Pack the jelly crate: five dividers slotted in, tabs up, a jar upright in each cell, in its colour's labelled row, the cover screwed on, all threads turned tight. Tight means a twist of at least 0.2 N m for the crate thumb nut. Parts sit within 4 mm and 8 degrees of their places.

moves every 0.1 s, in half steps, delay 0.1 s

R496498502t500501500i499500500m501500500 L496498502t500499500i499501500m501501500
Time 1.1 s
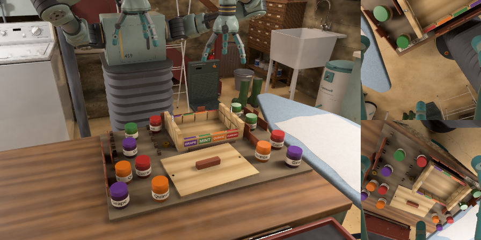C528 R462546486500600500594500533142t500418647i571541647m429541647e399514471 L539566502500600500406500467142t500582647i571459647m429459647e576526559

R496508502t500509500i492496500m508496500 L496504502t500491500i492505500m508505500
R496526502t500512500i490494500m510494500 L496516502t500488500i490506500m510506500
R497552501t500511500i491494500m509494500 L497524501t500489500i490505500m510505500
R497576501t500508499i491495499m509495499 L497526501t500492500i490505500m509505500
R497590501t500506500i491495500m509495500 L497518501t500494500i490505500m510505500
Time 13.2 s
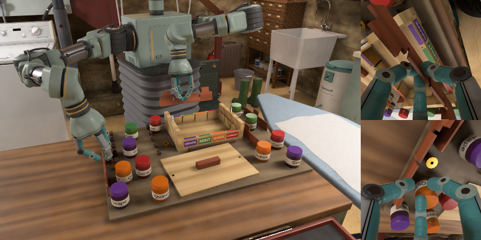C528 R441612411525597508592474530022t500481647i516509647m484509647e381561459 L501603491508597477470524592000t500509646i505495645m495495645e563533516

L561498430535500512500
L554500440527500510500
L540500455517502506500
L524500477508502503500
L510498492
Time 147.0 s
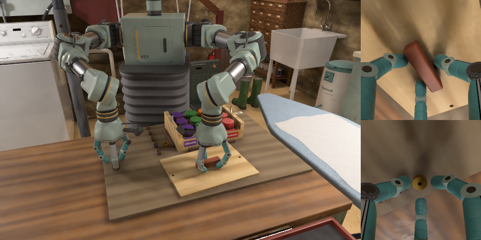C528 R446624419500600500433500426034t500475647i522512647m478513646e406550475 L520627419500600501461499592043t500530647i525486647m474485647e556551477

Lt500498499i497501499m502501499
Lt500493498i491505497m509505497
Lt500495500i495503500m504503500
Lt500497501i497502501m502502501
Lt500503501i498501501m501501502
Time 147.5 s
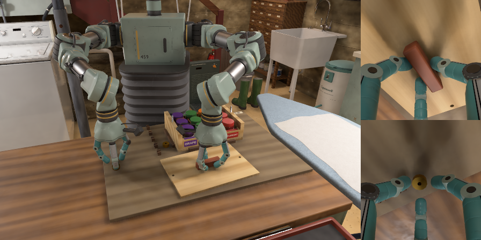C528 R446624419500600500433500426034t500475647i522512647m478513646e406550475 L520627418500600501462499593027t500523646i518489646m481489646e556551477

Li498502500m503502501
L500494502t500493498i493505497m507504497
L498476504t500485495i487508493m513508493
L498450504t500482493i483511489m517510489
L498416504498498500500i487510491m512509492
L498392508t500483493i489510493m510509494
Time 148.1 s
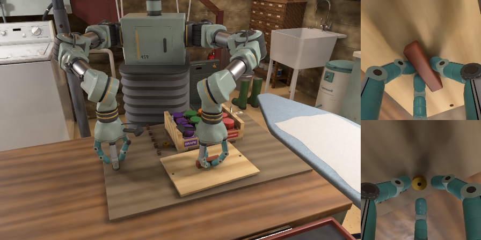C528 R447624418500600500433500426034t500475647i522512647m478513646e406550475 L520624418500600501462499592016t500522647i509491643m490491643e557549477

L499382524500500500500i493510495m506508496
L497388546m506509496
L497420580500504500500
L495452606500504500500
L496478626500506500500
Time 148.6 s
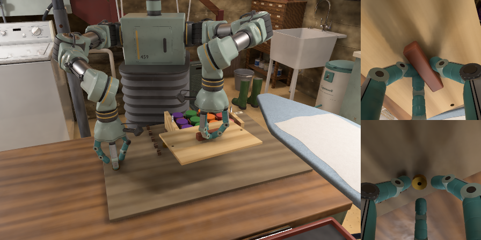C528 R446624418500600500433500426034t500475647i522512647m478513646e406550475 L520602425500600500462500593013t500522647i506491643m493491643e562534482

L496484630
L496486632502506500500
L494486630t500483492i494511494m505510495
L494486628502506500500
L494490620500504500500
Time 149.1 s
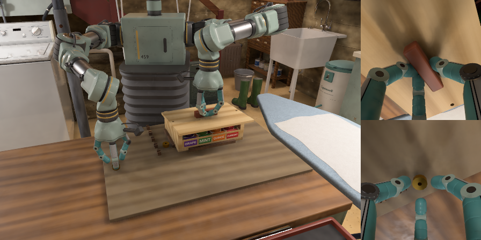C528 R447624419500600500433500426034t500475647i522512647m478513646e406550475 L520598453500600500466500594013t500522647i506491643m493491643e578531493

L495502594500504500500
L496514564
L497516532i495512495
L496508514
hold
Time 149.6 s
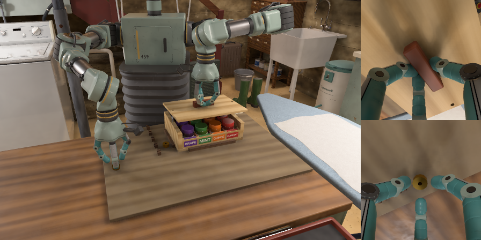C528 R446624419500600500433500426034t500475647i522512647m478513646e406550475 L519600472500600499468501595013t500522647i506491643m493492643e584532498

hold
Li495513494m504511495
L498496502502500500500
L498498500506502502500
L498502498510502502500
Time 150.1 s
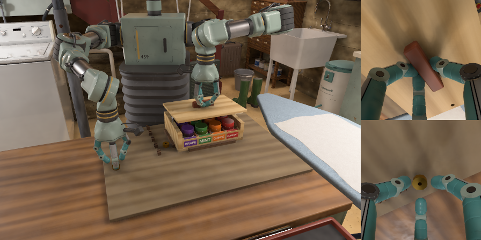C528 R447624419500600500433500426034t500475647i522512647m478513646e406550475 L519600472500600500468500595013t500522647i506492643m493492643e584532498

L496506498510502502500
L496506500508502502500
L498506502
L498504502t500482492i496513495
L498504502
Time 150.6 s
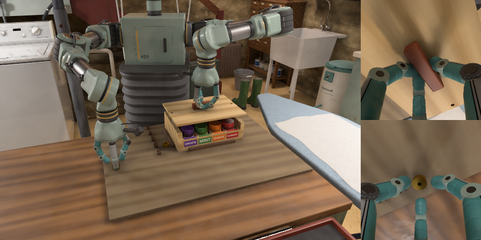C528 R447624418500600500433500426034t500475647i522512647m478513646e406550475 L519602472498600507470493595013t500522647i506492643m493492643e583533497

L498504502
L498506502t500482491i497513495m503511496
L498506504
hold
hold
